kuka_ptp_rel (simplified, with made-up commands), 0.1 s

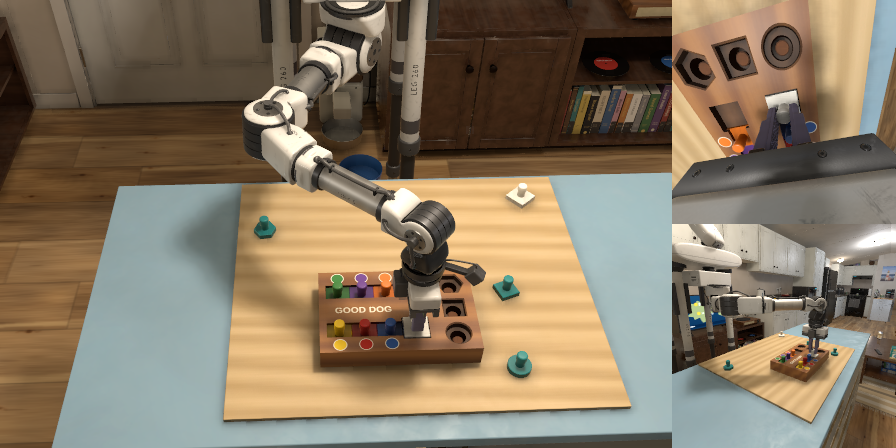R joints 32 95 -89 81 95 -91 -42, 824 89 79, 0 0 -100, 100 1 0, 17. Torso joints 602. Base. Camera 1606 -74 1093, -71 2 -71, 3 100 0

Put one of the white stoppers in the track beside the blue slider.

PTP_REL {A1 -0.09, A2 -0.26, A3 -0.15, A4 -0.20, A5 -0.22, A6 0.15, A7 -0.12}
GRIP(6.9)
